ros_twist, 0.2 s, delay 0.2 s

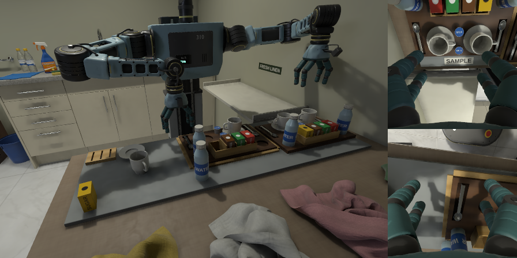R 292 -122 85, 0 0 -100, -12 99 0, 89, tips 18 -53 133, 19 52 133, -19 52 133, -19 -52 133. L 390 398 222, 0 0 -100, -5 -100 0, 79, tips 19 48 131, 19 -47 132, -19 -48 131, -19 48 131. Base. Camera 984 -259 420, -86 25 -45, 30 95 -4

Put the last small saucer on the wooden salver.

right_twist: {linear: {x: 0.015, y: -0.064, z: 0.002}, angular: {x: -0.04, y: -0.01, z: 0.30}}
right_gripper: {position: 0.101}
right_thumb: {thumb_x: 0.000, thumb_y: 0.000, thumb_z: 0.000}
right_index: {index_x: 0.000, index_y: 0.000, index_z: 0.000}
right_middle: {middle_x: 0.000, middle_y: 0.000, middle_z: 0.000}
right_ring: {ring_x: 0.000, ring_y: 0.000, ring_z: 0.000}
left_twist: {linear: {x: 0.000, y: 0.000, z: 0.000}, angular: {x: 0.00, y: 0.00, z: 0.00}}
left_gripper: {position: 0.079}
left_thumb: {thumb_x: 0.000, thumb_y: 0.000, thumb_z: 0.000}
left_index: {index_x: 0.000, index_y: 0.000, index_z: 0.000}
left_middle: {middle_x: 0.000, middle_y: 0.000, middle_z: 0.000}
left_ring: {ring_x: 0.000, ring_y: 0.000, ring_z: 0.000}
cmd_vel: {linear: {x: 0.000, y: 0.000}, angular: {z: 0.00}}
